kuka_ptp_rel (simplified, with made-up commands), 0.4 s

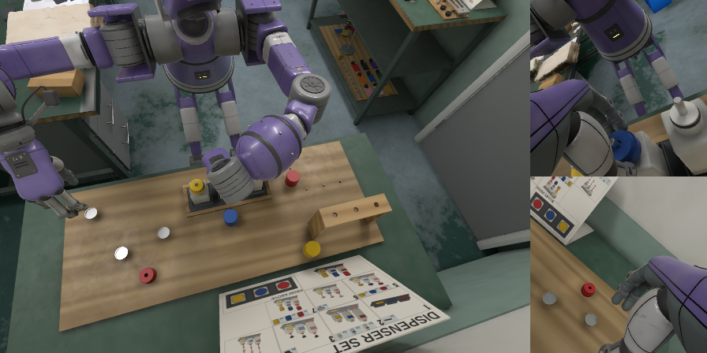R joints 148 78 -87 113 90 -80 27, 487 -317 239, 0 0 -100, 99 17 0, 51, tips 14 14 124, 24 79 125, 7 80 125, -10 40 66. L joints 127 12 -86 68 129 -108 -103, 466 -2 138, 0 0 -100, 98 21 0, 38, tips 15 -20 124, 25 -72 126, 6 -73 126, -10 -43 56. Torso joints 346. Base. Camera 767 -14 766, -39 17 -90, 26 96 7

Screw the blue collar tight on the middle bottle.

R: PTP_REL {A1 -0.10, A2 0.05, A3 -0.07, A4 0.14, A5 -0.08, A6 0.10, A7 0.08}
R: GRIP(50.9)
L: PTP_REL {A1 -0.11, A2 10.17, A3 0.03, A4 11.56, A5 1.05, A6 17.84, A7 24.31}
L: GRIP(47.3)
L: SET_thumb({thumb_x -0.1, thumb_y 4.4, thumb_z 0.0})
L: SET_index({index_x -0.9, index_y -5.4, index_z 0.0})
L: SET_middle({middle_x 0.0, middle_y -3.9, middle_z 0.1})
L: SET_ring({ring_x 0.0, ring_y 3.1, ring_z 6.0})
SET_torso({t1 1.0})
